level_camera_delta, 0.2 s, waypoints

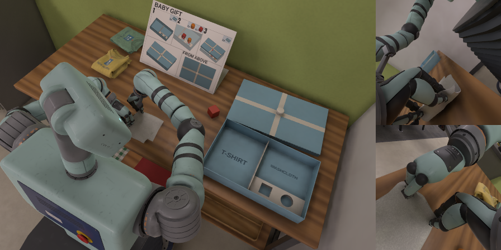R -146 953 697, 28 95 -14, -85 31 42, 0, tips 12 28 105, 17 40 105, 4 40 104. L -183 953 627, 28 95 -14, -85 31 42, 0, tips 12 -28 105, 18 -39 104, 6 -41 106. Base. Camera 994, 5 83 55, 100 -7 0

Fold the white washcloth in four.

R491510506499499498500t502522491i499487494m500496497 L490510506499500498500t503476491i498512494m498508496 B500500500
